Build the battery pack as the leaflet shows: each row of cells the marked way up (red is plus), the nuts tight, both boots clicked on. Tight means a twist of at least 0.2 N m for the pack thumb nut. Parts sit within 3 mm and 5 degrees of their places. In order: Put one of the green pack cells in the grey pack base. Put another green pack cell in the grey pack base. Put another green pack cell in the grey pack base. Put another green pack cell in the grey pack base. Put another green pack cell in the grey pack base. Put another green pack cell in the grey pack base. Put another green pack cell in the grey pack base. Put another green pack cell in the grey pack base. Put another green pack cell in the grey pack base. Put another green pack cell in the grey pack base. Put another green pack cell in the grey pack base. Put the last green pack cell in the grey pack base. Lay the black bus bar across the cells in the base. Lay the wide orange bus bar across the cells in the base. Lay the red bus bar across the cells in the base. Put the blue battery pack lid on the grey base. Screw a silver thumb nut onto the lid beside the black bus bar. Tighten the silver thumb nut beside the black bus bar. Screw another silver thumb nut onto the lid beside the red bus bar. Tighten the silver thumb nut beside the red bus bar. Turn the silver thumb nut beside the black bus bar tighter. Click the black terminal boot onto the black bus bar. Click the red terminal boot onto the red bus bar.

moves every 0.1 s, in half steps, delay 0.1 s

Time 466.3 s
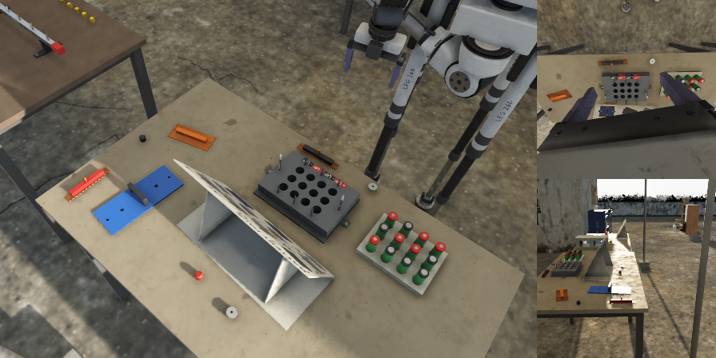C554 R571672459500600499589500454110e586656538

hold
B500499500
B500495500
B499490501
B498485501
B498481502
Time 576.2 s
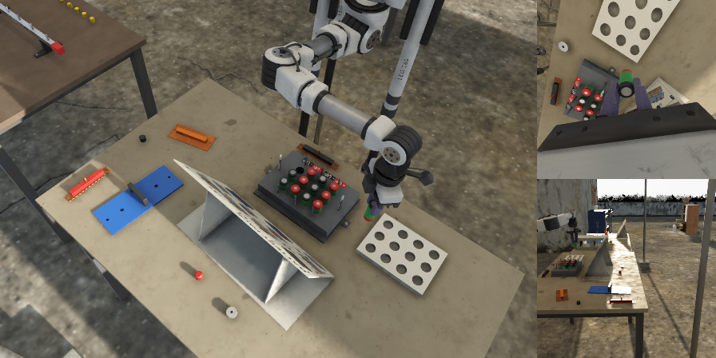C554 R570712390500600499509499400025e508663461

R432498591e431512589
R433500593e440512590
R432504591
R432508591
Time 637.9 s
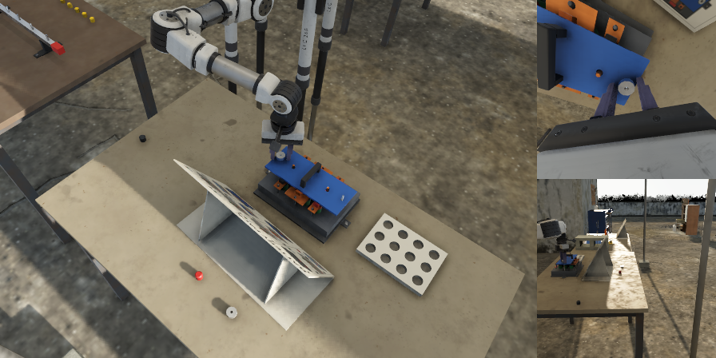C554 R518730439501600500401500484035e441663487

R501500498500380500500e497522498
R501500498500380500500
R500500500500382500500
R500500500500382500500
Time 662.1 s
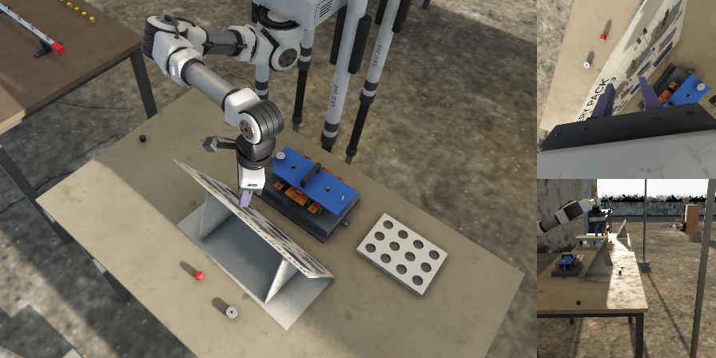C554 R490687379482598496483501598042e446641453

R432476504494442520500
R429482497492442519500e469508549
R429492487490444518500e465520547
R430500478490444518500
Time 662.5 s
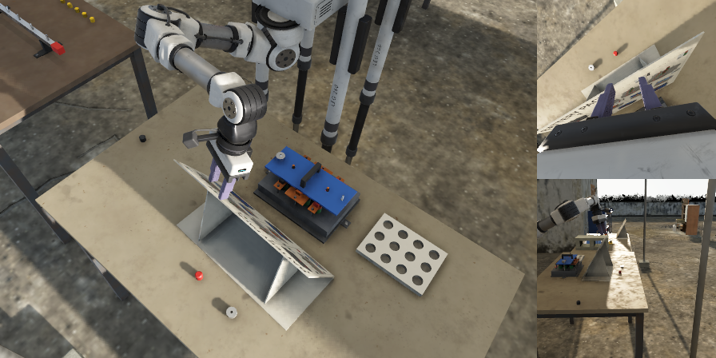C554 R476684378473595481445501584042e440642462

R433512466487442518500
R441522459484442516500
R446534451481442514500
R452540447482442512500
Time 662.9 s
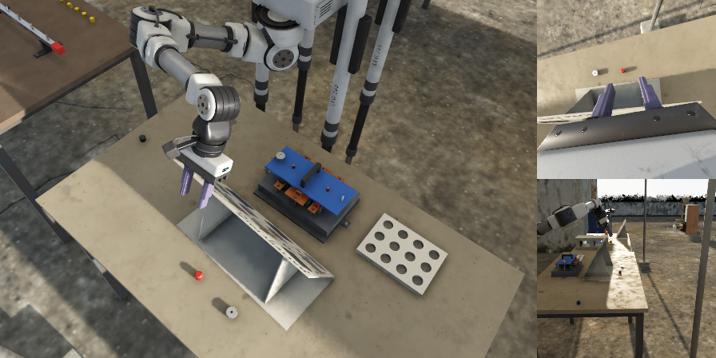C554 R464687370475589461417500555042e433650470

R454546444480444511500
R457548443478444507500
R465550442478444504500
R476550440478442504500
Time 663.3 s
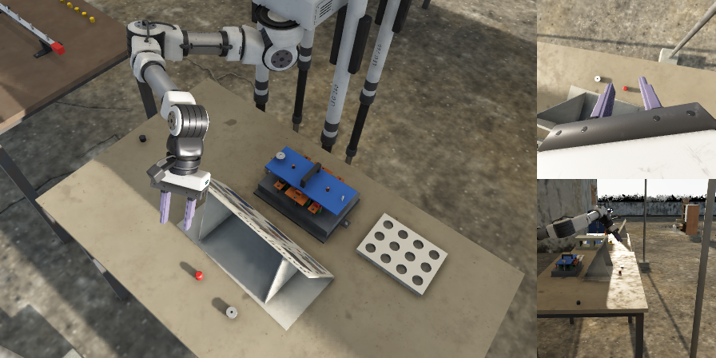C554 R455697359489581442402500519042e427665476

R491552435477444501500
R502556433477446498500
R515560433476446496500
R524562434477444494500
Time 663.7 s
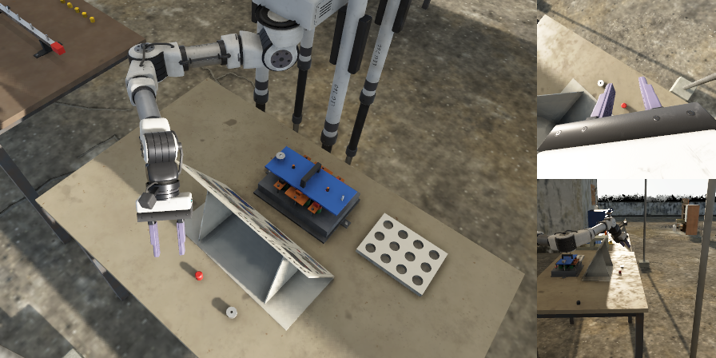C554 R454707346514570430402500481042e427682474

R537562440478442492500
R547562450480442491500
R559562463479444488500
R569560475480444486500
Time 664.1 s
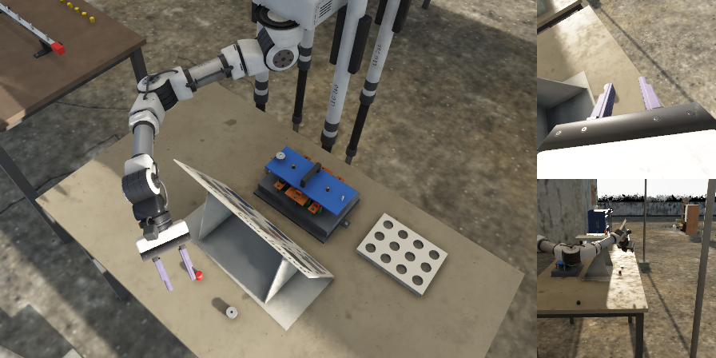C554 R461718336541560432415500448042e431696467

R580562483481448485500
R585566486483454486500
R588574488492472494500
R582576491501490503500
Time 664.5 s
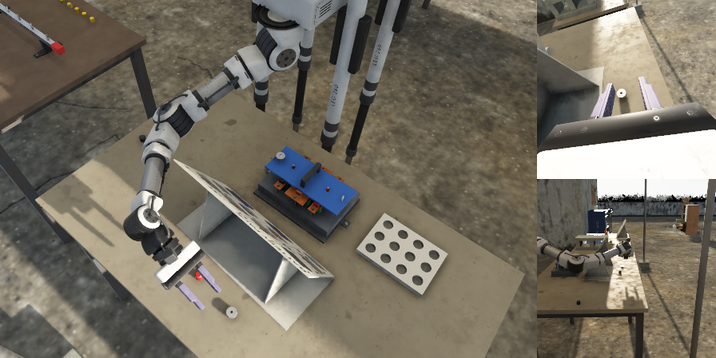C554 R480734333569547445438500422042e443715455

R559572495504502508500
R534562499507506507500
R514538500504506505500
R504516501
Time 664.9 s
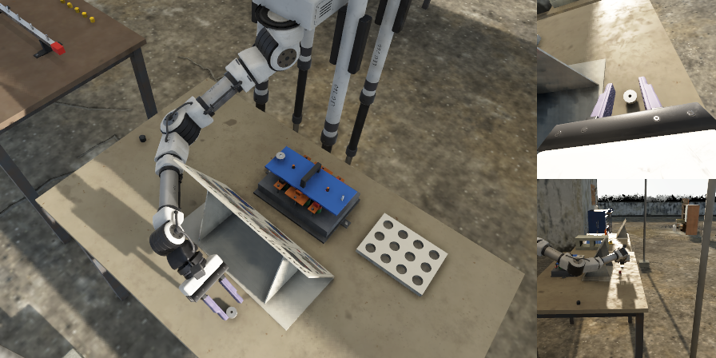C554 R488746332565552445436500423042e445718455

hold
hold
hold
R494510501
R491520503502500501500
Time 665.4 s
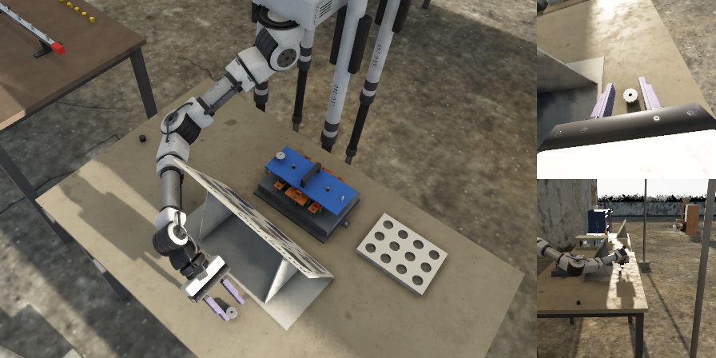C554 R488747332565552445436499423042e445719455

R492526504
R496524502
R500520500
R500512500
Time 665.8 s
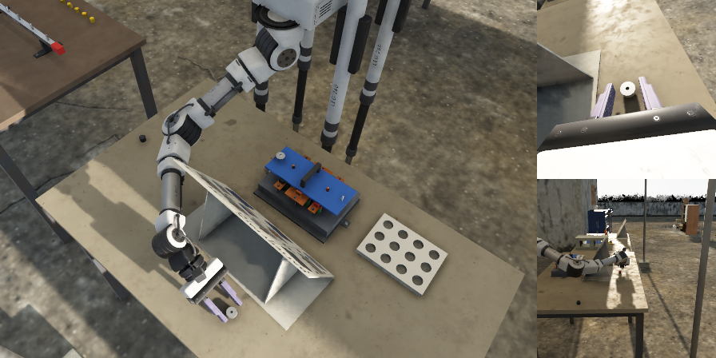C554 R487752333565553445436499423042e446721455

R500506500
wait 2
R501500498500500500460
R500500500500500500460
R500500500500500500460
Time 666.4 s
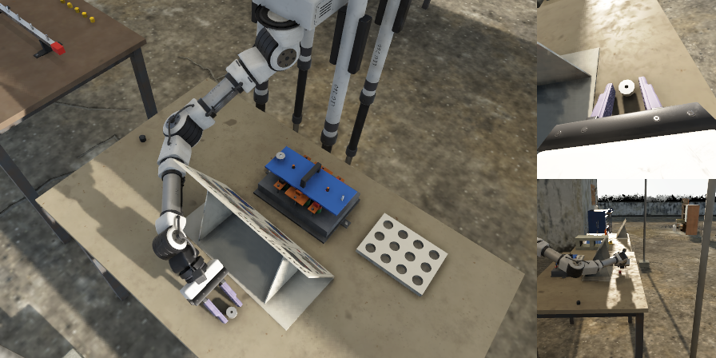C554 R487752332565553445436499423042e446721455

hold
R500500500500500500462
hold
hold
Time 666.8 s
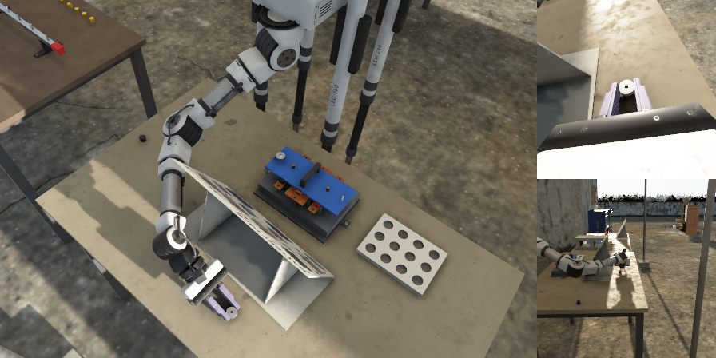C554 R487752332565553445436499423025e446721455

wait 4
R494478505
R484456513
R463440528503498502500
R447438541
R434430542503500502500
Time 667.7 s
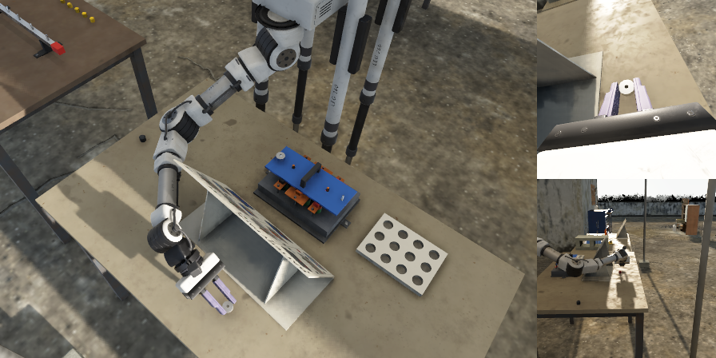C554 R482744336564554446436500423025e441716460

R433420537502500504500
R439408521502502504500
R450402512
R468396514502502501500
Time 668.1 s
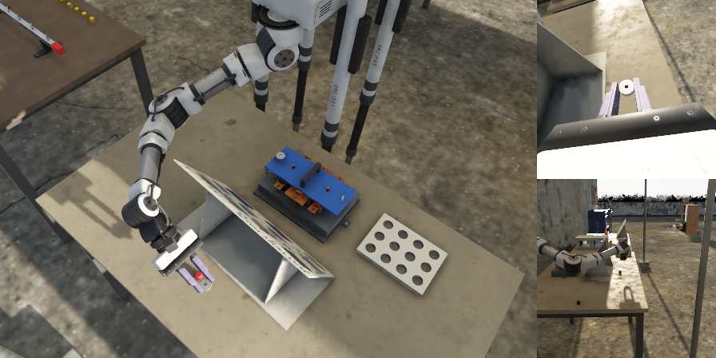C554 R469727342563556446435499424025e435706464

R484394523502504501500
R503394534502504501500
R519402540502502501500
R532412539502502501500
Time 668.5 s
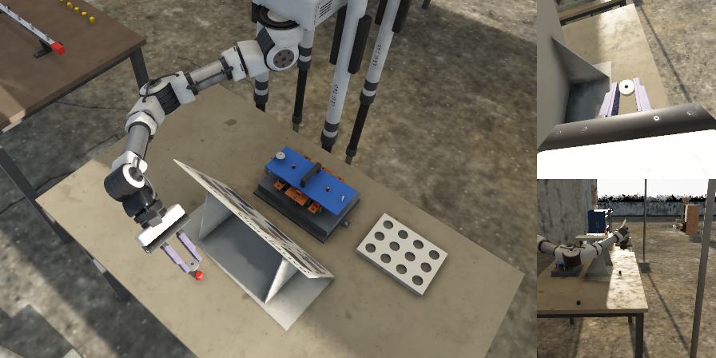C554 R467708347561557445434499425025e431698466

R539424532
R546432525502500501500e494470505
R552438524502500501500
R562444526502502501500
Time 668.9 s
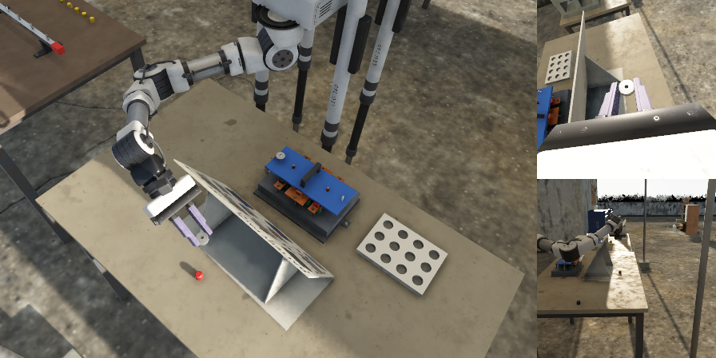C554 R474692354560559445433499426025e429690470

R567450529
R572464533502502501500
R574476534
R578492535500502500500
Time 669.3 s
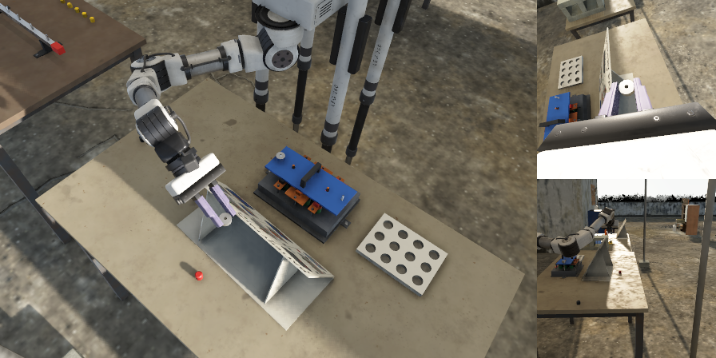C554 R489681360558560445432499427025e428682471

R581506534
R582524532
R582536530499500497500
R577550522
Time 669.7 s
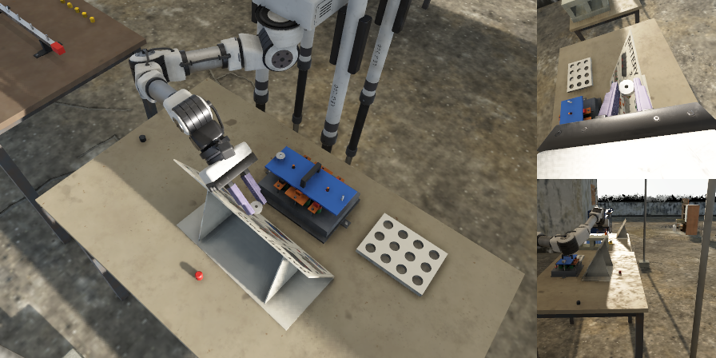C554 R505684367558560444431499428025e427681472

R573556514498498499500
R570560507497496498500
R568560503498494496500
R569558499498494496500
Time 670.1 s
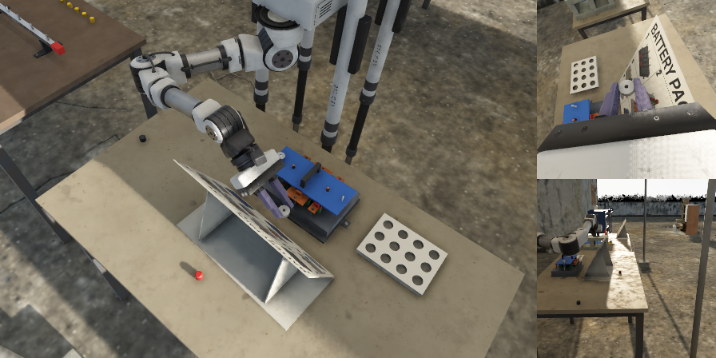C554 R519693370559558444432499427025e428683470

R569556495496496495500
R575554491495496497500
R574550488495496497500
R566542485496496495500
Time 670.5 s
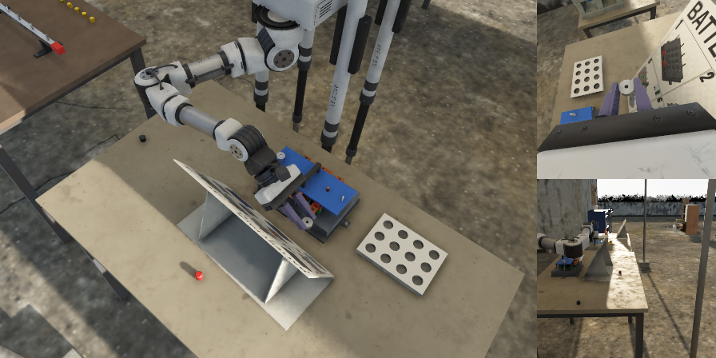C554 R535706369563555445435499424025e433690460

R552534488
R532520493498498499500
hold
hold
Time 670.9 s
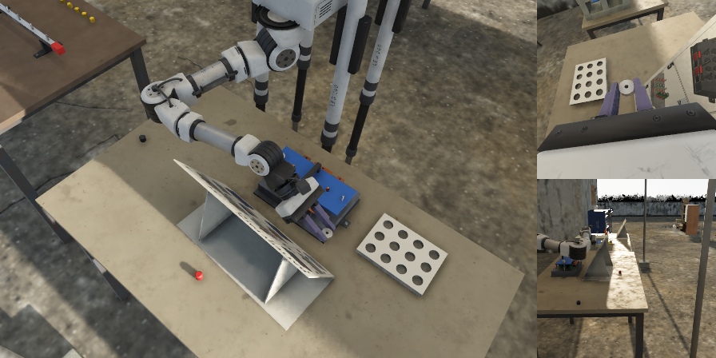C554 R544712366565553445436500423025e436694455

hold
hold
B499499500
B496494500
B489485500
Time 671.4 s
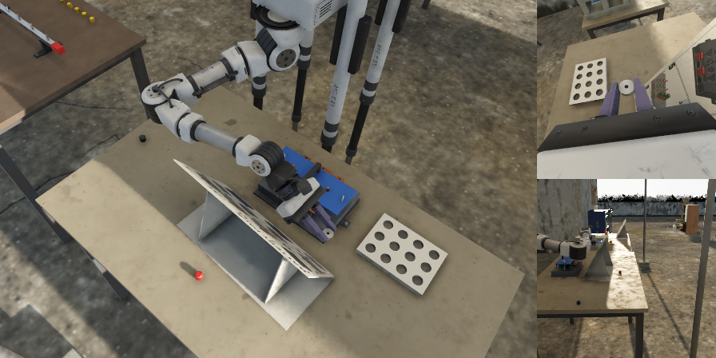C554 R544712367565553446436499423025e436694456

B481476500
B476468500
B474465499
B474466499
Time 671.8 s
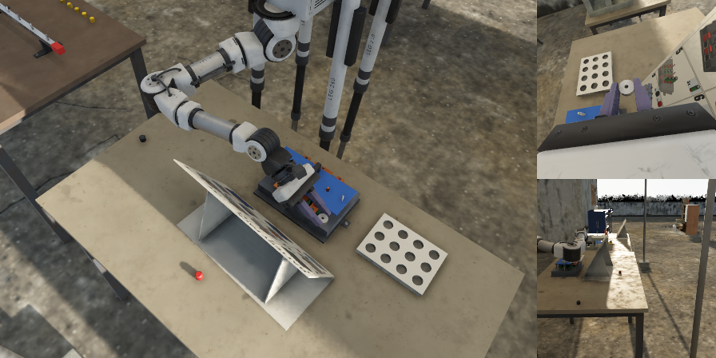C554 R540712381565553445436499423025e432694470

B478471499
B485480500
B493491500
hold
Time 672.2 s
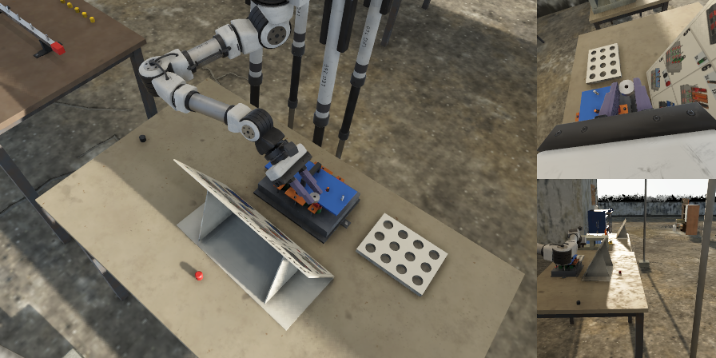C554 R537712393565553445436499423025e430694481

hold
hold
hold
hold
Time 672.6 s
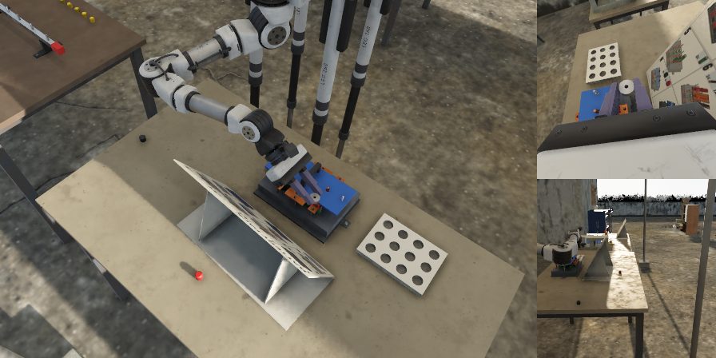C554 R538712392565553445436499423025e430694481

hold
R523506509502472501500e507500486
R546510517502444501500e523522467
R556510521500424500500e545556449
R552508526500414500500e562564436
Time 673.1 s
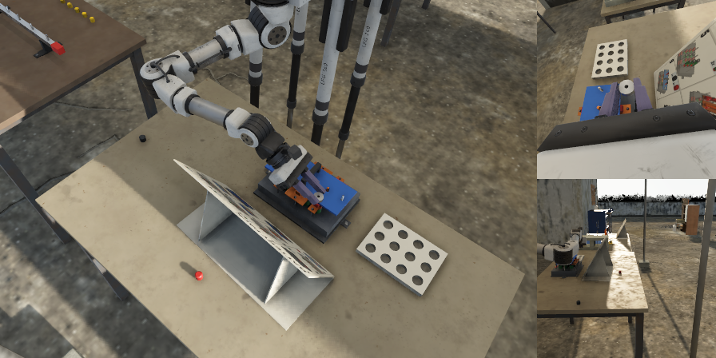C554 R543713394576554463456500410025e434699475

R546506529500406500500e577546420
R540506530500406500500
R536508529501406498500
R531508526500406500500
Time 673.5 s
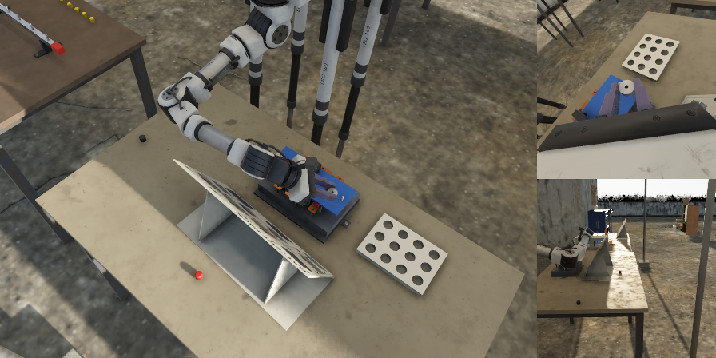C554 R551715399584554508510500401025e446704463

R531510526500406500500
R530514523501410503500
R525526520501422503500
R517532514499438502500e600472455
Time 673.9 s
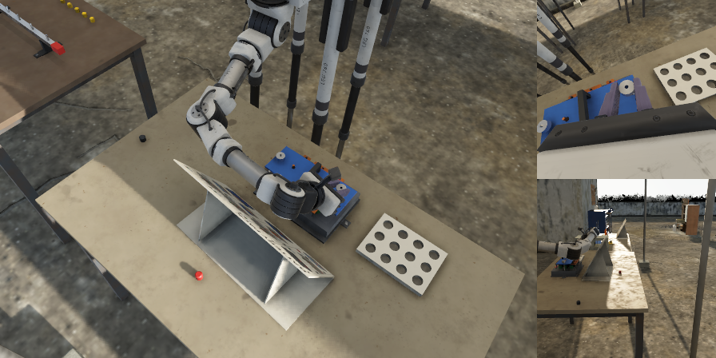C554 R558717405558553562573500432025e476698441

R507526507499464502500e558480477
hold
hold
hold
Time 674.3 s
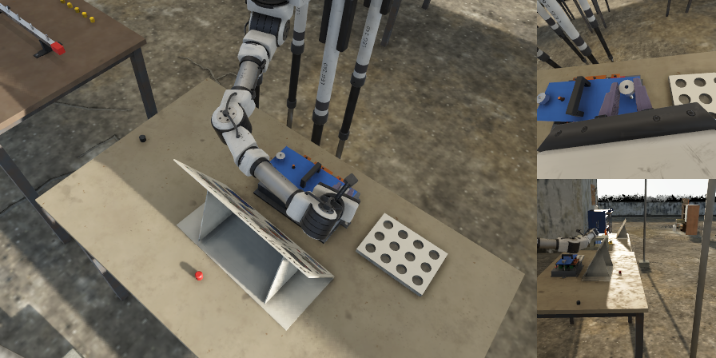C554 R560721406543553573586500449025e483696438

R501502498
R501506496500498500500e508494496
R502508494e508488496
R501510496e506490495
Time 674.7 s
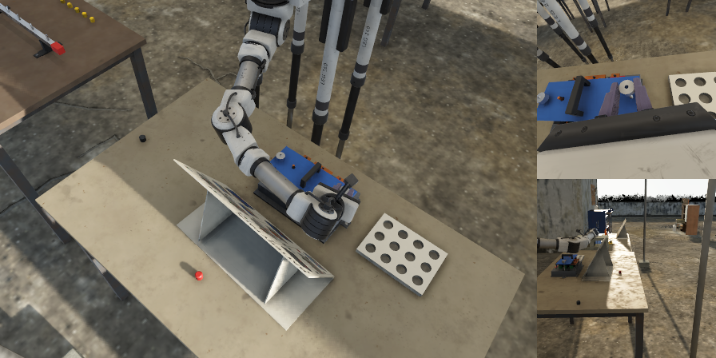C554 R560722406542554573587500450025e484695438

R501512498e502494497
R500512500e501500498
R500512500500500500500
R500512500
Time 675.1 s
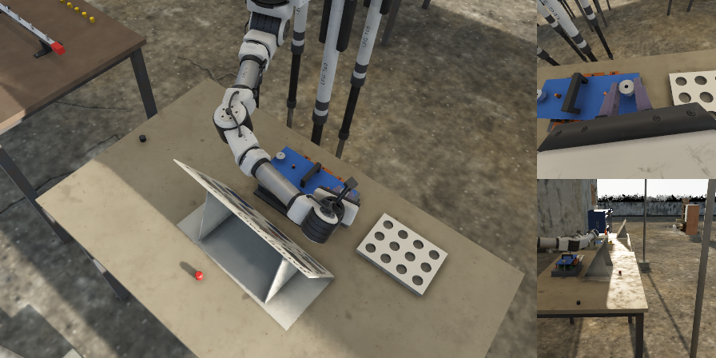C554 R560724405542554573587500450024e484694438

R502512501
R502512501
R502512501
R502512501
